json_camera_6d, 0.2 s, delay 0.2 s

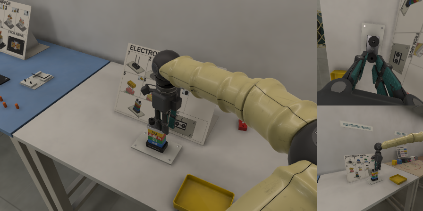R 23 64 865, -1 77 64, 64 -49 60, 23. Base. Camera 744, 1 -77 -64
{"arm": {"position": [0.023, 0.064, 0.865], "rotation": [-0.771, -0.412, 0.486, 0.637, -0.490, 0.595], "gripper": 0.023}, "base": [0.000, 0.000, 0.000]}

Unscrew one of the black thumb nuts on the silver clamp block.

{"arm": {"position": [0.027, 0.056, 0.873], "rotation": [-0.996, 0.052, -0.071, -0.087, -0.638, 0.765], "gripper": 0.000}, "base": [0.000, 0.000, 0.000]}
